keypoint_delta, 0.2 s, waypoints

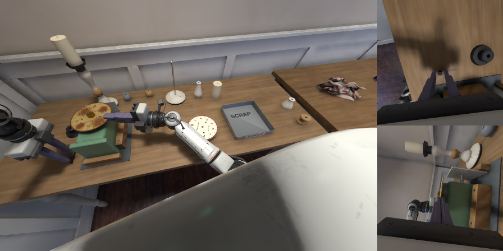R -317 381 318, -100 0 7, 0 100 0, 1. L -509 497 207, -1 100 1, -17 -1 98, 28. Base. Head -22 54. Camera 534, 0 81 59, 100 0 0

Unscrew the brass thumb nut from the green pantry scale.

R500499500500505500501496500 L513421489489494528459502516 B500500500
